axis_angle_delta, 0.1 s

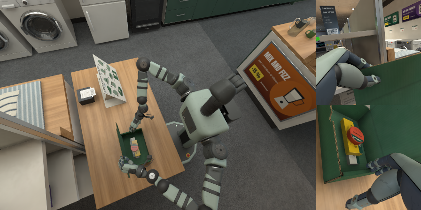R 428 -132 94, 3 -4 -100, 78 62 0, 73, tips 13 -4 105, 18 81 107, 3 82 106, -11 83 102. L 556 80 292, 28 -77 -58, -90 0 -44, 1, tips 13 -31 106, 18 -46 107, 4 -42 106, -11 -43 102. Base. Camera 466 183 1197, -21 -37 -91, -94 32 9

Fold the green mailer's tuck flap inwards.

right position: -0.1 -0.2 -0.7; rotation: -0.50 0.86 0.05 1.8; gripper: 7.7; thumb: 0.0 0.0 0.0; index: -0.1 0.3 -0.1; middle: 0.0 0.6 0.0; ring: 0.0 0.0 0.0
left position: -0.5 0.0 -0.4; rotation: 0.00 -1.00 0.00 9.5; gripper: 0.0; thumb: 0.3 -3.0 -1.7; index: -0.2 1.9 -1.0; middle: 0.0 0.6 -0.5; ring: 0.0 0.4 0.0
base: 0.0 0.0 0.0
